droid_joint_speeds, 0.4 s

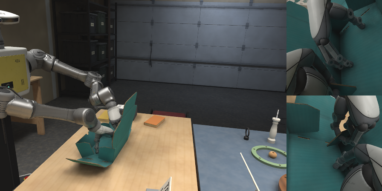R joints 74 40 -91 89 68 -31 21, 709 -37 18, 1 1 -100, 58 81 1, 92, tips 10 1 135, 24 105 135, 6 113 136, -12 106 131. L joints 58 38 -67 94 41 -51 8, 742 77 52, 32 19 -93, -51 86 0, 0, tips 18 -43 122, 20 -56 124, 7 -48 68, -11 -46 61. Torso joints 702. Base. Camera 1142 -935 601, -25 93 -29, 96 27 4

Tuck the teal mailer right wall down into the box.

[0.22, 0.27, 0.08, 0.20, 0.72, -0.12, -0.74, 0.10, -0.002, -0.012, -0.003, 0.000, 0.000, 0.003, 0.000, -0.026, 0.000, 0.000, 0.000, 0.000, -0.06, -0.13, 0.04, -0.03, -0.34, -0.25, 0.40, 1.00, -0.002, 0.003, 0.003, 0.000, 0.000, 0.000, 0.000, 0.000, 0.000, 0.000, 0.000, 0.000, 0.001, 0.000, 0.000, 0.000]
